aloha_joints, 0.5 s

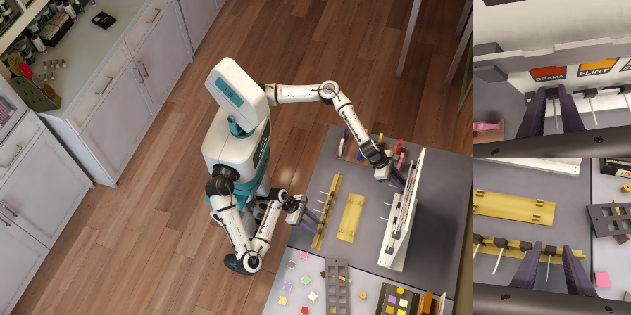R joints 49 44 -81 137 16 -94 85, 421 -147 78, 63 0 -77, -1 -100 0, 36. L joints 101 13 -107 65 72 -58 60, 724 81 216, 62 -1 -78, -1 -100 0, 21. Torso joints 384. Base. Camera 590 -928 1897, -29 47 -83, 93 35 -13
[1.754, 0.233, -1.871, 1.131, 1.265, -1.010, 1.047, 0.17, 0.851, 0.776, -1.407, 2.384, 0.279, -1.638, 1.478, 0.28, 0.384, 0.000, 0.000, 0.000]

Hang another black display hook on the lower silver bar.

[1.730, 0.234, -1.877, 1.131, 1.246, -0.989, 1.052, 0.12, 0.823, 0.769, -1.418, 2.309, 0.259, -1.568, 1.466, 0.28, 0.384, 0.000, 0.000, 0.000]
